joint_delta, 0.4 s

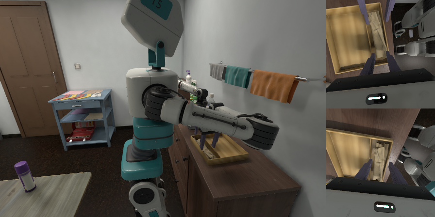R joints 77 28 -96 116 -105 71 -4, 350 -11 71, 0 23 -97, -100 -6 -2, 63. L joints 74 52 -89 118 -91 71 -24, 356 129 83, -11 -30 -95, -99 -1 12, 40. Torso joints 397. Base. Camera -10 -725 588, 14 93 -35, 99 -15 -2

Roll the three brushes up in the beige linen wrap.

R489472461544379522606510 L490528499526480478500500
